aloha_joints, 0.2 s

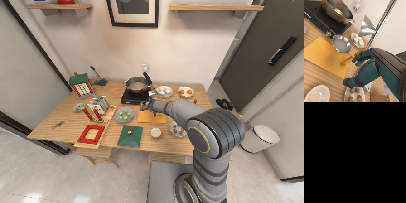R joints -27 13 5 116 -52 32 82, 466 185 222, 0 -1 -100, 99 -14 0, 48, tips 13 9 105, 20 69 105, 5 69 106. Torso joints 565. Base. Head 6 46. Camera 20 167 789, 69 7 -72, 10 -100 0
[-0.476, 0.235, 0.092, 2.030, -0.915, 0.551, 1.423, 0.59, 0.013, 0.009, 0.105, 0.020, 0.069, 0.105, 0.005, 0.069, 0.106, 0.565, 0.000, 0.000, 0.000, 0.099, 0.800]

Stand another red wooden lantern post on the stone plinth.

[-0.574, 0.281, 0.151, 1.967, -0.923, 0.608, 1.473, 0.59, 0.013, 0.009, 0.105, 0.020, 0.070, 0.105, 0.005, 0.070, 0.105, 0.565, 0.000, 0.000, 0.000, 0.099, 0.800]
